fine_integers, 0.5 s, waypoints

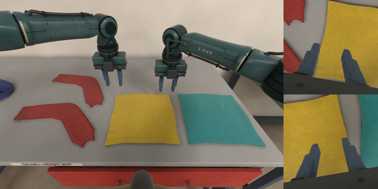R 557 -104 281, 0 0 -100, 0 -100 0, 40. L 555 111 312, 0 -1 -100, -1 -100 1, 40. Base. Head 0 41. Camera 113 0 636, 75 0 -66, 0 -100 0
55725,-10431,28111,31406,-13,-18,3973,55455,11131,31250,31345,-121,-55,4033,0,0,0,17,7203

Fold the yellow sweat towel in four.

61301,-10465,21466,31406,-24,72,3973,61414,9016,21722,31330,-127,42,4033,-4,20,0,15,7206
